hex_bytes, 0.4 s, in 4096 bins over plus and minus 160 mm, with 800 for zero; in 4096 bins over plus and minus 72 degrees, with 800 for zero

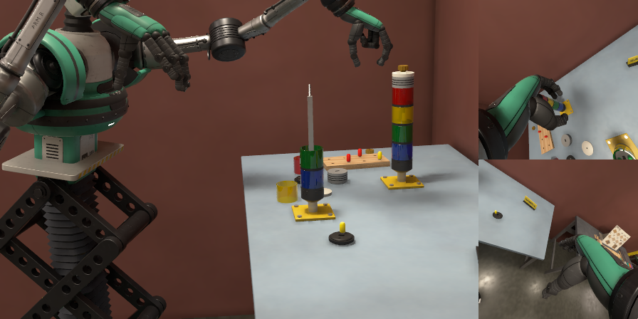R -157 154 1060, 0 100 0, 97 0 -23, 96, tips 15 -12 123, 21 106 124, 4 106 125, -13 107 122, -28 104 102. L 307 204 1570, 1 100 0, -100 1 -5, 42, tips 14 -18 124, 24 -75 125, 6 -75 125, -10 -40 66, -22 -39 59. Base. Camera 580, -1 27 96, 100 6 0

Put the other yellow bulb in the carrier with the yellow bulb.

7FB8008028038018000008008008008008008008008008008008008008008008008048027FF80080080090B8008008008008008008008008008008008008008008008278F5800
